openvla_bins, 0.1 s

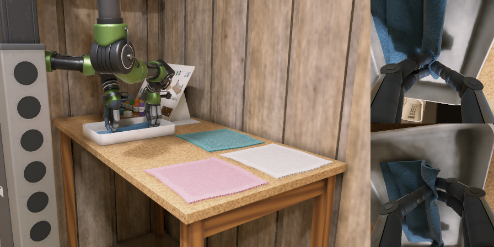R -139 0 1443, -5 96 28, 56 26 -79, 1, tips 0 -9 142, 12 9 145, -12 10 145. L -280 18 1348, -6 95 31, 56 29 -78, 0, tips 0 6 143, 12 -9 145, -12 -9 145. Base. Camera 1167, 1 -97 -22

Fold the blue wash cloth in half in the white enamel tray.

129 131 126 128 128 128 0 128 128 128 128 128 128 128 128 128 130 130 126 125 128 127 0 128 128 128 128 128 128 128 129 128 128 128 128
